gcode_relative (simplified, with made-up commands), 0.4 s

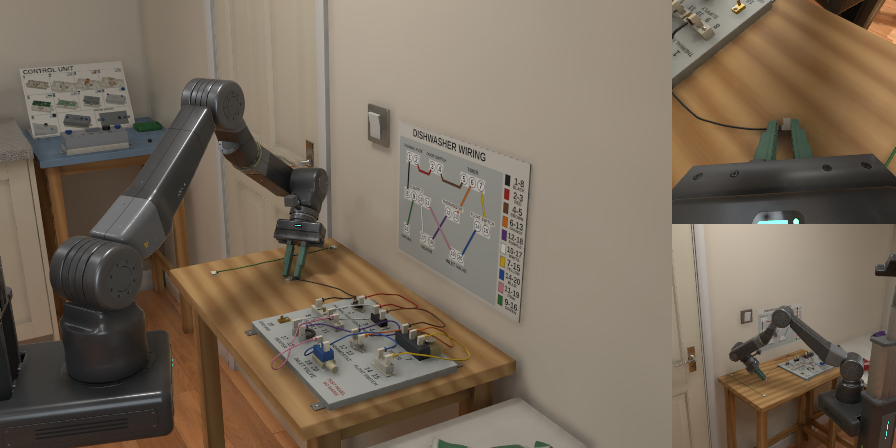R 452 326 17, -32 -56 -77, -87 49 1, 17. Base. Camera 215 -1306 723, 19 92 -34, 98 -21 -1

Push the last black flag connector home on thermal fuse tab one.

G91 G1 X19.6 Y-13.5 Z60.1 A5.1 B-3.0 C1.9 S0.0
